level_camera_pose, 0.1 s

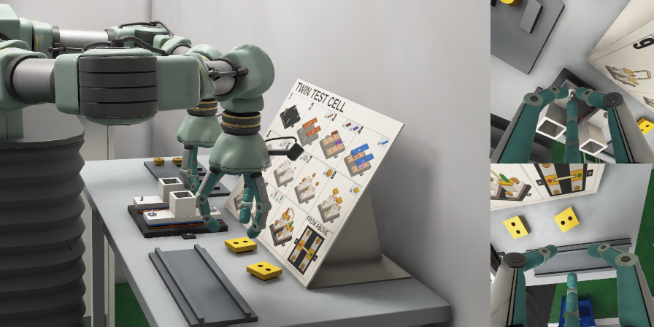R 4 435 1225, 0 100 1, -32 1 -95, 55, tips 0 -35 146, 31 17 147, -31 18 147. L -72 482 1564, 0 100 0, 100 0 -8, 15, tips 0 15 146, 13 -8 146, -13 -8 146. Base. Camera 535, 1 27 96, 100 -4 0
R501609556500600501468501405055t500500500i500500500m500500500 L482620641500600500600500492015t500500500i500500500m500500500 B500500500

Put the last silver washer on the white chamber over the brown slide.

L482619641500600500600500492015t500499500i501499500m500499501
